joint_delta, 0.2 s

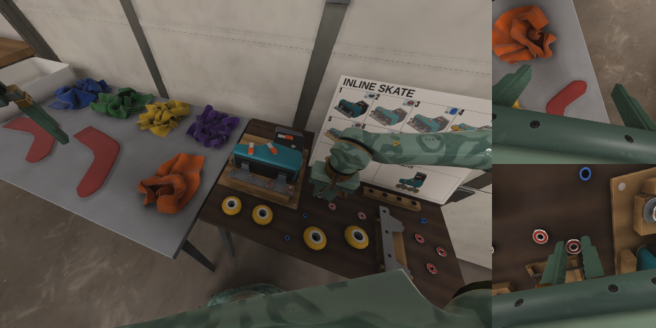R joints 88 66 -104 127 -135 88 -112, 372 -281 832, 1 -1 -100, 49 87 0, 21. L joints 146 66 -116 118 155 -121 117, 398 320 1108, 0 0 -100, -45 89 0, 110. Torso joints 288. Base. Camera 160 -12 1315, 60 -10 -80, -16 -99 0

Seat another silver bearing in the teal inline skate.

R555466531514540573498479 L499500500499499500498500
